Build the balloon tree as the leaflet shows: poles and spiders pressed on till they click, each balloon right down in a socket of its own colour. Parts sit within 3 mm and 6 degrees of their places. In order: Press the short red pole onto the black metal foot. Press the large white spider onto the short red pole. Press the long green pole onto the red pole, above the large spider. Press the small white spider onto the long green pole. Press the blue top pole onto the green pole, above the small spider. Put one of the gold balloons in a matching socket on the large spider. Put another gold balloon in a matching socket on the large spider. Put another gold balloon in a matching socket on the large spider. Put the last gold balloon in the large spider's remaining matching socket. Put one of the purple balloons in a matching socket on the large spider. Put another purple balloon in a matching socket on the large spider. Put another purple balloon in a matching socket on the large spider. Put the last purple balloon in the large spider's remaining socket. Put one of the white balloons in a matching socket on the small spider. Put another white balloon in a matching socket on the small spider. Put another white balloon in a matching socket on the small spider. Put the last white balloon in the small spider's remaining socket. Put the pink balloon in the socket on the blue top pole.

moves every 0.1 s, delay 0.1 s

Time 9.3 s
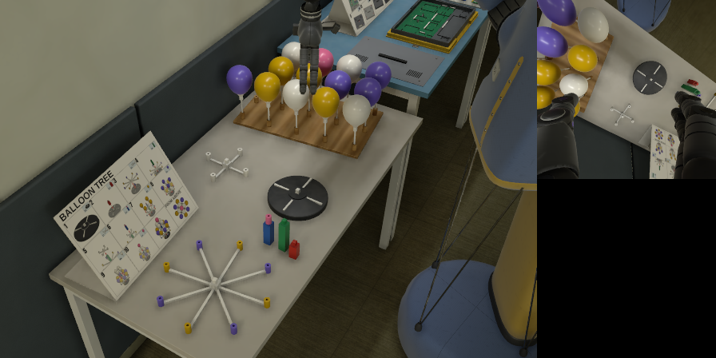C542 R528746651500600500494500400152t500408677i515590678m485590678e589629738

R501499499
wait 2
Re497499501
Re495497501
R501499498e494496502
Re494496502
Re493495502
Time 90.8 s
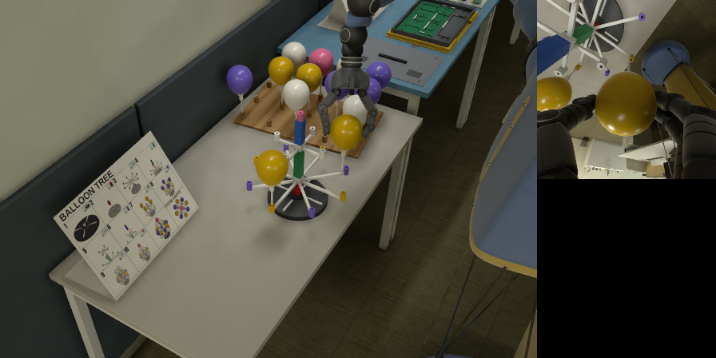C542 R555769598498590456600503502086t500444677i515552678m485552678e643652694

R503520490
R502511498
hold
hold
hold
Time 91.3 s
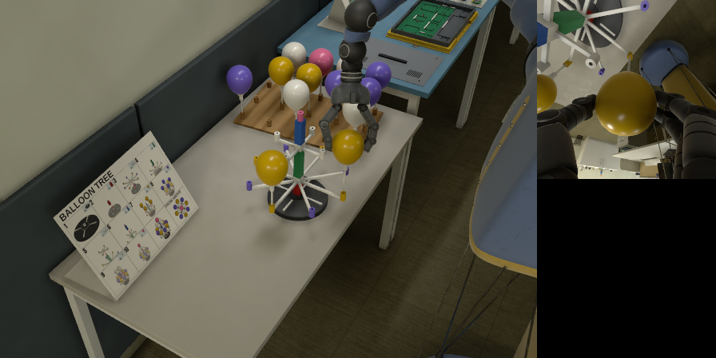C542 R556773597499589455600503502086t500444677i515552678m485552678e641655693

R500502496
R501505496
R501505496
R501504496
R501504497
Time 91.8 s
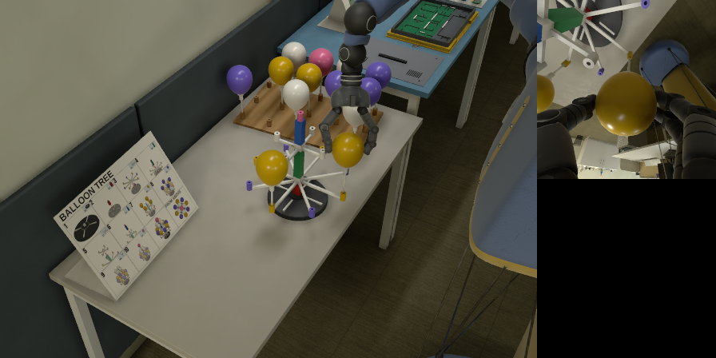C542 R556776596499589455600503502086t500444677i515552678m485552678e639657693

R501505498
hold
hold
hold
hold
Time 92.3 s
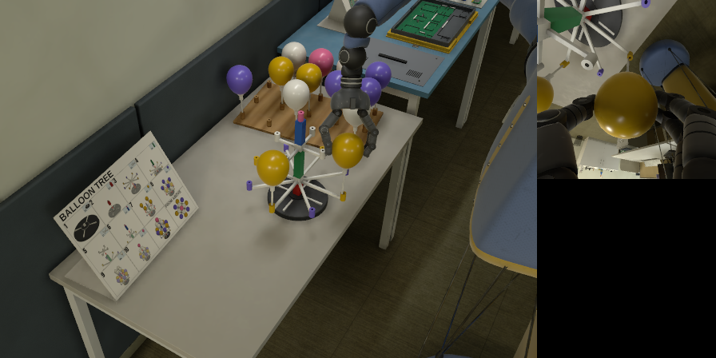C542 R556777596499589455600503502084t500444676i515552678m485551678e639657693

hold
R501498499
R501496499
R501494498
R501494498
hold
R500497499
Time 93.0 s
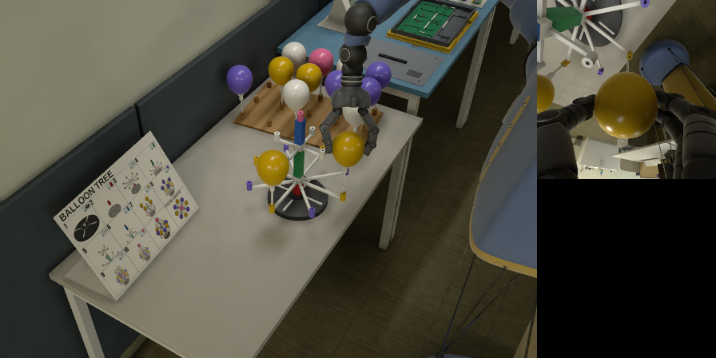C542 R556775596499589455600503502084t500444676i515552678m485551678e640657693

hold
hold
R500499498502500499500e494495498
R500498497504500498500
R500498497503500498500
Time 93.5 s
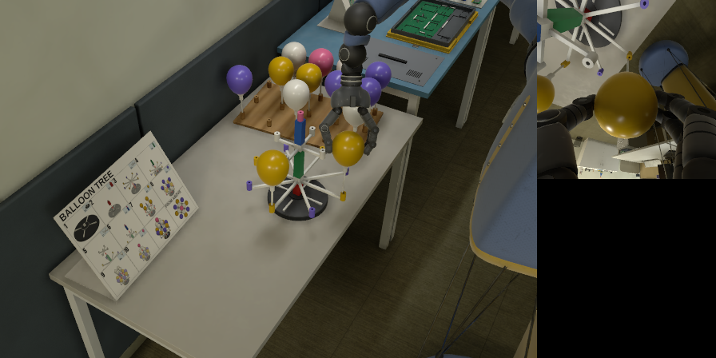C542 R556775596500590457600501503084t500444676i515552678m485551678e637655693

R500500498
R501500499
hold
hold
hold
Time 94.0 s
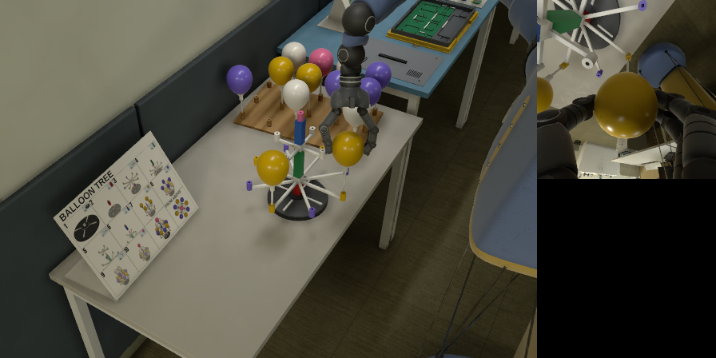C542 R556775596501591458600500502084t500444676i515552678m485551678e636654692

R501500498
R501501499
R501503498
R501504497
R501504497
R500504498
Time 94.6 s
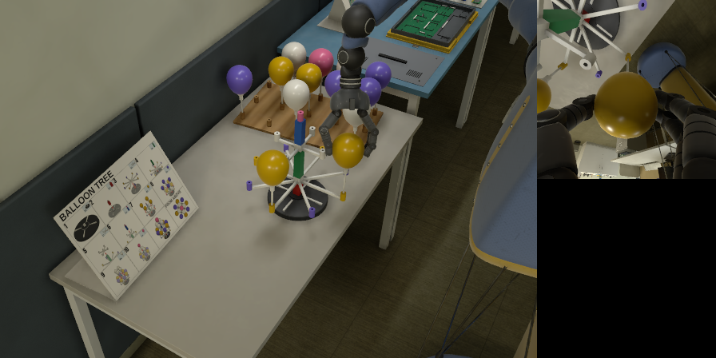C542 R556777596501591458600500502084t500444676i515552678m485551678e635656692

hold
hold
R501499499
hold
hold
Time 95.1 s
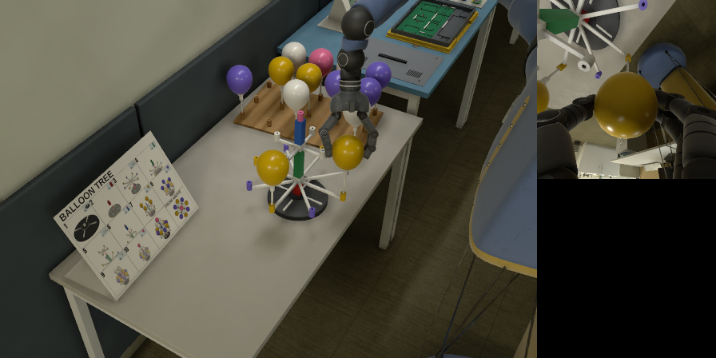C542 R556778596501591458600500502084t500444676i515552678m485551678e635656692

hold
R500503498
R500508499
R501509499
R501507499
R500505499
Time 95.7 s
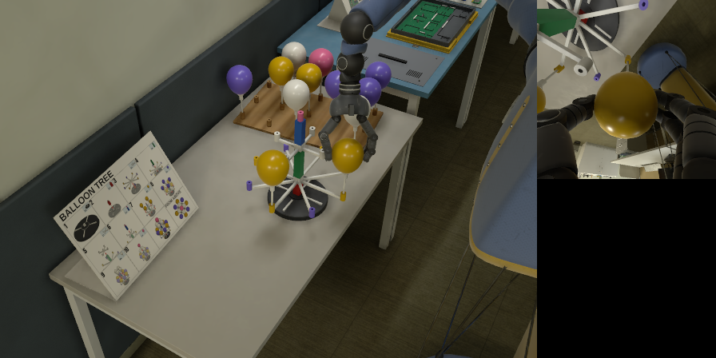C542 R556782596501591458600500502084t500444676i515552678m485551678e634658692

R500504499
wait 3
R501500498t500506500i500494500m500495500
Rt500499500i500499500m500499500
R501499499t500499500i500502500m500502500
R501496499t500498500i500503500m500503500
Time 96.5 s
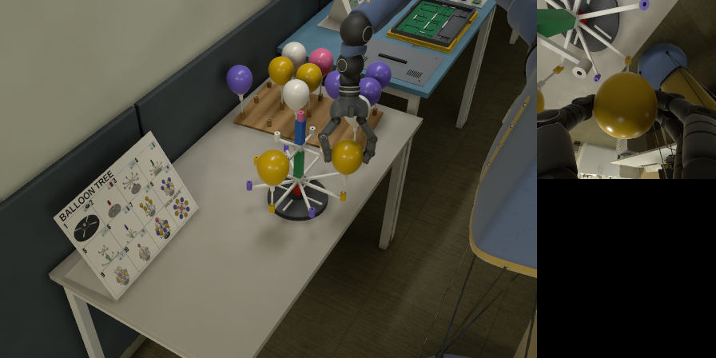C542 R556783596501591458600500502088t500442676i515553678m485552678e634659692

R501484499t500497500i500504500m500504500e505491500
R501471500t500492500i500508500m500509500
R499460509500502500500t500489500i500512500m500513500
R498458520500505500500t500493500
R496469535500510500500
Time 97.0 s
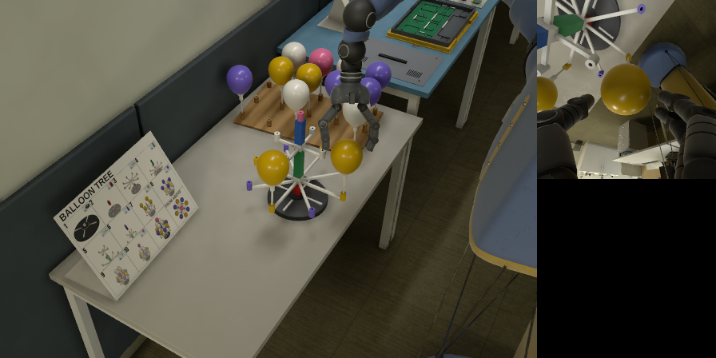C542 R555766602498591458600501497111t500432676i515566678m485565678e642652693

R494485546500514499500i500502500e538500505
R493498552500516499500e536505504
R492504553500516500500e535509504
R492507552500516500500e531511503
R493508551501517500500e527510502
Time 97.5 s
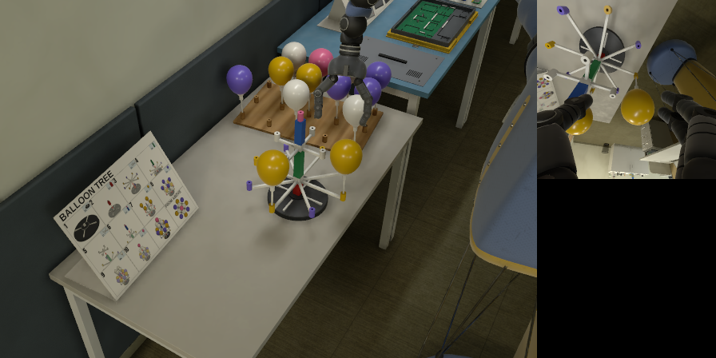C542 R551767627488590459596500471112t500432676i515567678m485566678e661655696

R493508551501517500500e524511501
R493507552501517500500e522510501
R493507552501516500500e519510501
R493506552501516500500e514507500
R493508551501517500500e512506500
